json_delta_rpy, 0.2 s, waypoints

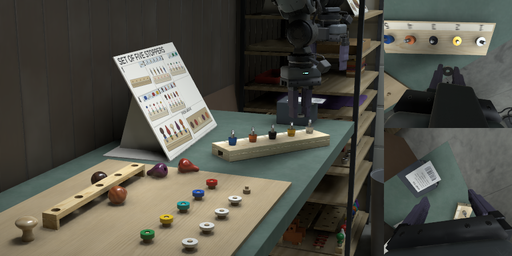R 359 -330 202, 0 0 -100, -96 27 0, 94. L 357 -21 112, -1 1 -100, -72 -70 0, 26. Base. Camera -46 1482 439, 42 -88 -23, -90 -43 -1

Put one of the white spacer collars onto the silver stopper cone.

{"right": {"rotation": {"roll": 0.1, "pitch": 0.0, "yaw": 0.0}}, "left": {"position": {"x": 0.4, "y": -51.0, "z": 6.0}, "rotation": {"roll": -0.3, "pitch": -0.2, "yaw": -1.0}, "grip": 0.01}}
